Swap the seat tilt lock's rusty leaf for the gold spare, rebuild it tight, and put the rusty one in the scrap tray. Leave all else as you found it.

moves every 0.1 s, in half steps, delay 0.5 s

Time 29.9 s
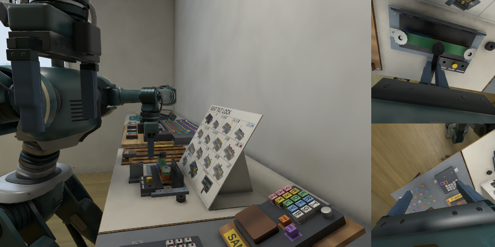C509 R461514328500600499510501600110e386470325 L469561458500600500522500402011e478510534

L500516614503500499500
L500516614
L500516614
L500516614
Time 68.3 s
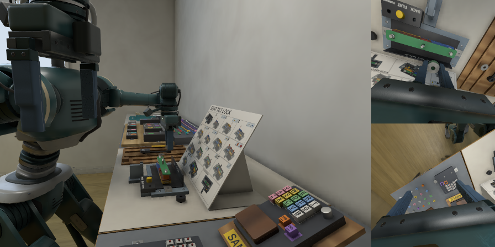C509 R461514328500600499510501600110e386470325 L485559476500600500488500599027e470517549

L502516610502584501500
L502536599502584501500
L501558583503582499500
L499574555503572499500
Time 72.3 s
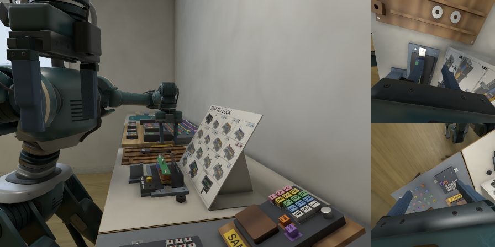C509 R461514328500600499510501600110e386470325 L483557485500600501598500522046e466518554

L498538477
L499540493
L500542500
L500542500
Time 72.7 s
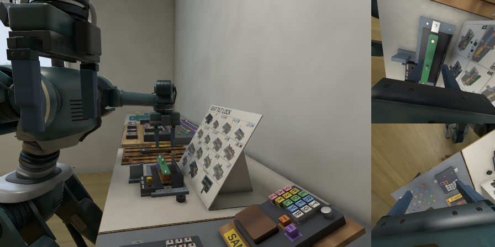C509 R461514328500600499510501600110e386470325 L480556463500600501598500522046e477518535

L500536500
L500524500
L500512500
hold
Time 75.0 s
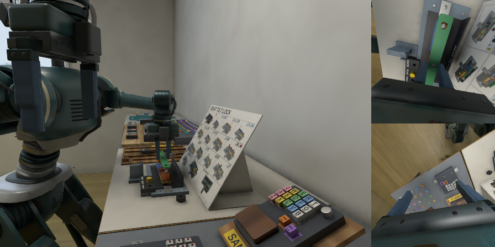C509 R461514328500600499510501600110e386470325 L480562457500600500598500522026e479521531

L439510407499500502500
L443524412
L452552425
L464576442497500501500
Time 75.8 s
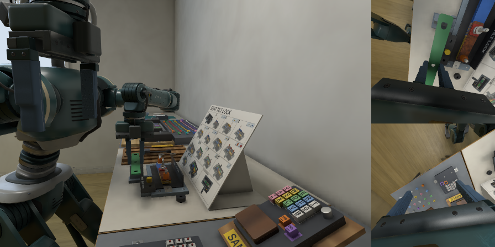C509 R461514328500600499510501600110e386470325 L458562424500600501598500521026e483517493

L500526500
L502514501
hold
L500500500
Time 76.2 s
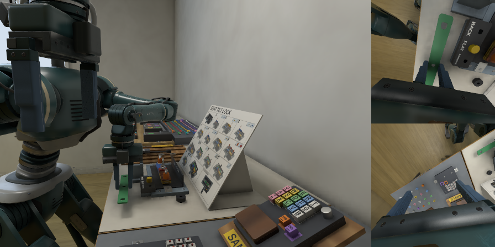C509 R461514328500600499510501600110e386470325 L454580417500600500598500521026e481526488

hold
hold
L500502500
hold
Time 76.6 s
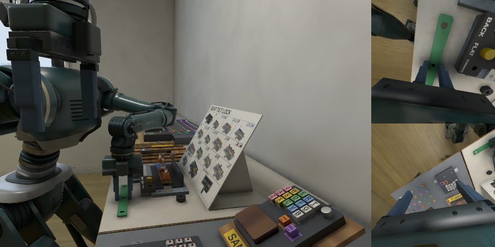C509 R461514328500600499510501600110e386470325 L454585417500600500598500521026e480528489

L500502500
hold
hold
L500504500500500500512
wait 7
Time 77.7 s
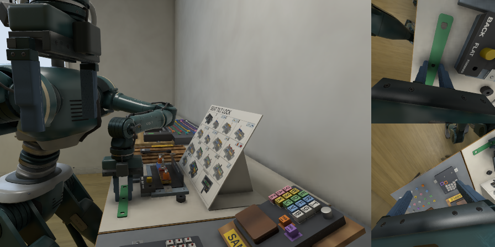C509 R461514328500600499510501600110e386470325 L454585417500600500598500521026e480528488

L505498503e503490504
L505486503
L505464507
L511442519
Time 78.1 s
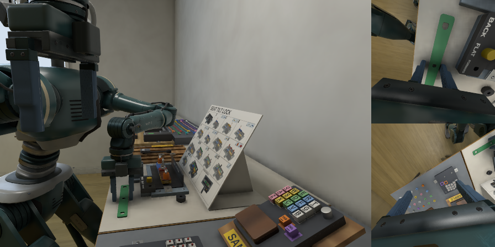C509 R461514328500600499510501600110e386470325 L454585417500600500598500521037e480529488

L527432540500500500508
L541434562
L552444579
L555452587
L556458590
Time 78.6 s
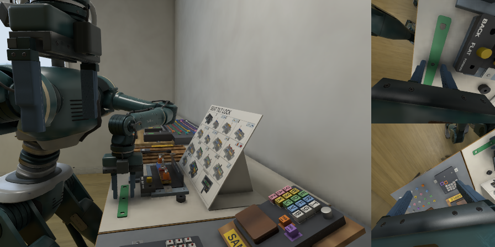C509 R461514328500600499510501600110e386470325 L455580418500600500598500521038e482524490

L556460590501500498500
L555466587
L551476581
L542492565503500499500
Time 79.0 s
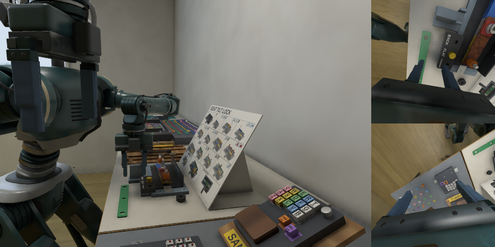C509 R461514328500600499510501600110e386470325 L464567432500600500598500521046e484518508

L526514542
L513530520
L504540506
L500542500e498512504
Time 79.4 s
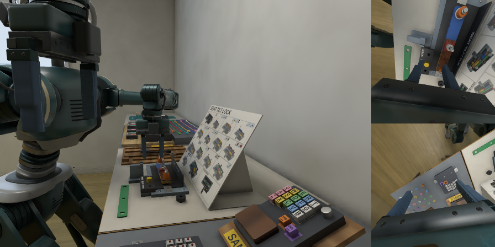C509 R461514328500600499510501600110e386470325 L475559450500600499598500521046e480514528

L500544500e498514499
L500542500500500500500
L500542500
L500534500
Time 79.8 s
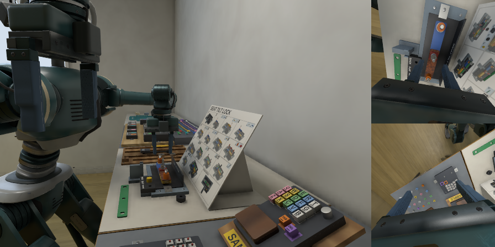C509 R461514328500600499510501600110e386470325 L480562458500600500598500521046e478517534

L500524500
L500512500
hold
hold
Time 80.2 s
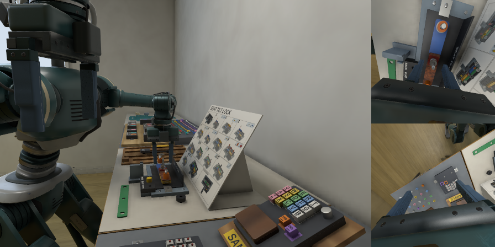C509 R461514328500600499510501600110e386470325 L480571458500600500598500521046e478521534

L500500500500500500460
L500500500500500500460
L500500500500500500460
L500500500500500500466
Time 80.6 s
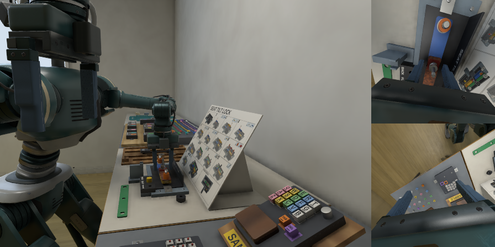C509 R461514328500600499510501600110e386470325 L480576458500600500598500521046e477522534

hold
hold
hold
hold
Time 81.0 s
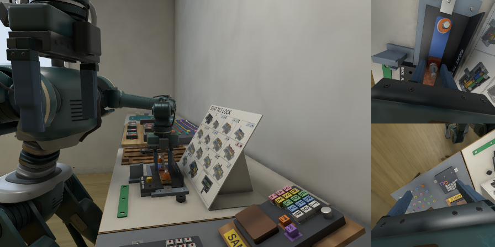C509 R461514328500600499510501600110e386470325 L480576458500600500598500521030e477522534

L501488498
L501474498
L501456498
L501446498
L500444496
L500450487
L504468460
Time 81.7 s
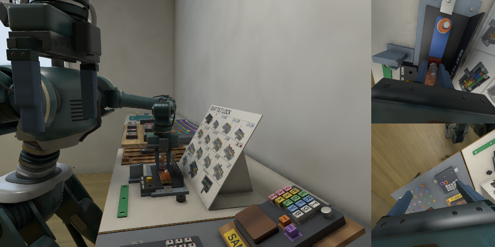C509 R461514328500600499510501600110e386470325 L480574458500600500598500521028e478521534

L506488434
L508506411
L509516395e520498396
L508524388
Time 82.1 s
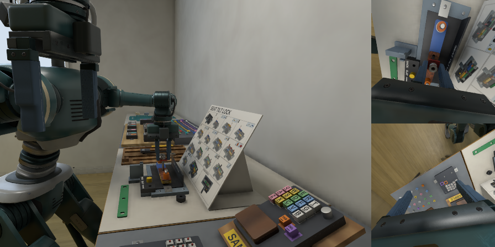C509 R461514328500600499510501600110e386470325 L480563458500600500598500521028e479516532

L510530389
L509542395
L508556403
L504568428
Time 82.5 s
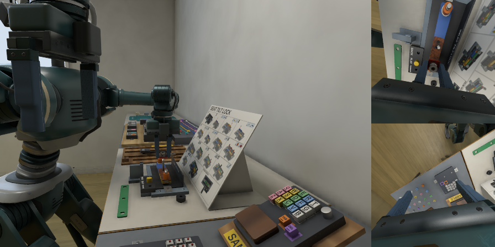C509 R461514328500600499510501600110e386470325 L481562443500600501598500521028e483515515

L503576457
L503564481
L501546494499500502500
L501528498
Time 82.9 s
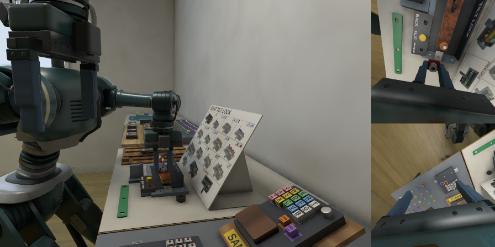C509 R461514328500600499510501600110e386471325 L483569420500600501598500521028e483519493

L500516500
hold
hold
hold
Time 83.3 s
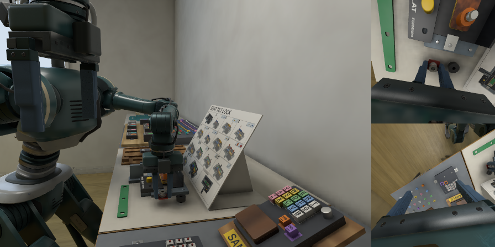C509 R461514328500600499510501600110e386471325 L484582412500600500598500521028e481526487

L500508500500500500512
hold
L502506501
hold
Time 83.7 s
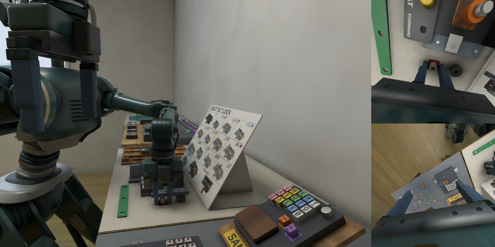C509 R461514328500600499510501600110e386471325 L484585412500600500598500521028e481526487

L505500503
L507490504
L504470502e504478504
L500450500
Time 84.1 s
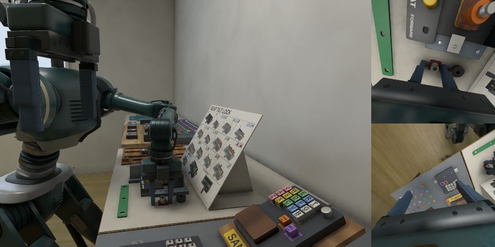C509 R460514328501600499510501600110e386471325 L483585411500600501598500521039e480527487

L500432504
L502418514
L503416535
L502428559
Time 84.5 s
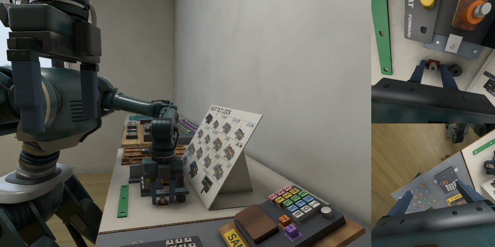C509 R461514328500600499510501600110e386470325 L484582412500600501598500521040e481525487

L503452580
L503476593500500500500e506488592
L501502588e500500589
L499522564e497510565
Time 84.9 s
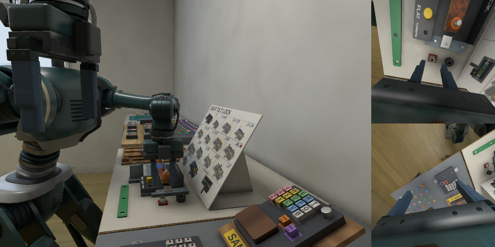C509 R461514328500600499510501600110e386470325 L484566415500600500598500521040e483517491

L500536536
L501540512
L499542502
L500544500
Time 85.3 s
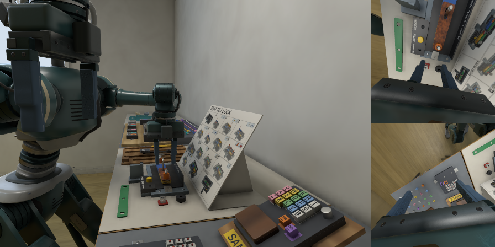C509 R461514328500600499510501600110e386470325 L485560433500600500598500521040e484514508

L500538500
L500532500
L500522500
hold
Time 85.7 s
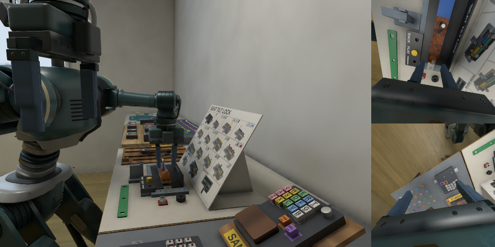C509 R461514328500600499510501600110e386470325 L485568437500600500598500521040e483519513

hold
hold
L500500500500500500461
hold
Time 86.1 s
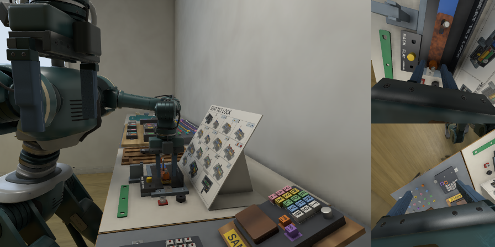C509 R461514328500600499510501600110e386470325 L485575437500600500598500521040e483522513

hold
hold
hold
hold
hold
